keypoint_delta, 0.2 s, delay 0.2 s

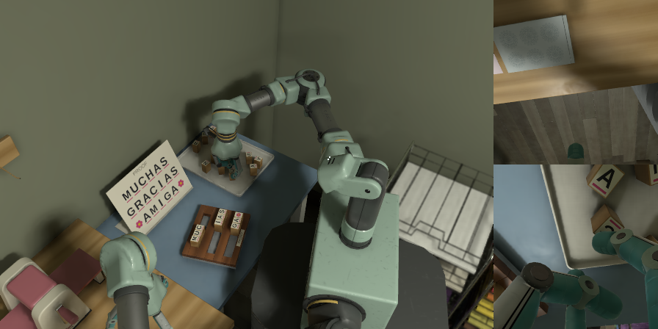R -64 1085 984, -1 100 -1, 96 2 28, 35, tips 0 27 106, 22 12 147, -21 12 147. L -203 913 412, 0 100 0, 23 0 97, 142, tips 0 82 147, 71 -41 147, -71 -41 147. Base. Camera 1161, 0 73 68, 100 0 0

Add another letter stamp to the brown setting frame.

R503506530501501511504500494t500500500i500500500m500500499 L500500500500500500500500500
